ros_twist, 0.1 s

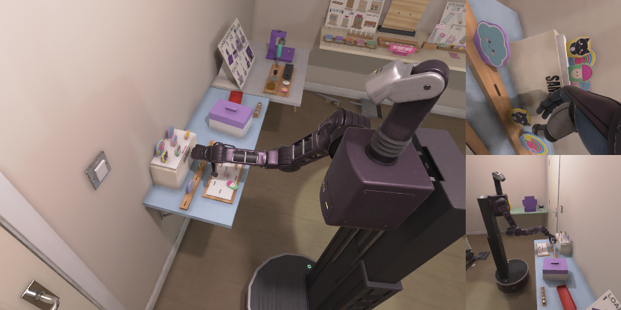R 535 -373 86, -2 -58 -81, 99 -9 5, 16, tips 12 25 105, 20 54 105, 5 54 105, -8 33 55, -18 33 50. Base. Camera 357 442 1019, 3 -67 -74, -100 -9 4

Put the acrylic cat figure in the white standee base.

twist: {linear: {x: 0.000, y: 0.000, z: 0.000}, angular: {x: 0.00, y: 0.00, z: 0.00}}
gripper: {position: 0.017}
thumb: {thumb_x: 0.000, thumb_y: 0.000, thumb_z: 0.000}
index: {index_x: 0.000, index_y: 0.000, index_z: 0.000}
middle: {middle_x: 0.000, middle_y: 0.000, middle_z: 0.000}
ring: {ring_x: 0.000, ring_y: 0.000, ring_z: 0.000}
little: {little_x: 0.000, little_y: 0.000, little_z: 0.000}
cmd_vel: {linear: {x: 0.000, y: 0.000}, angular: {z: 0.00}}
